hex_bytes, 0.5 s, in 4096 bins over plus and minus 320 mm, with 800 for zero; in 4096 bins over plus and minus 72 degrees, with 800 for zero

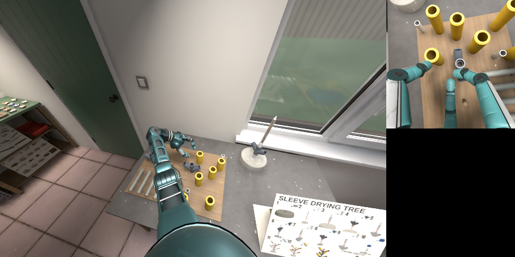R -34 644 465, 50 85 -15, -73 32 -61, 37, tips 0 -52 153, 12 7 152, -12 7 152. Base. Head 8 43. Camera 791, 0 68 73, 100 0 0

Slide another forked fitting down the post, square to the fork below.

88A8E987C8FDA9D499BFC800800800800800800800800800800800800800800
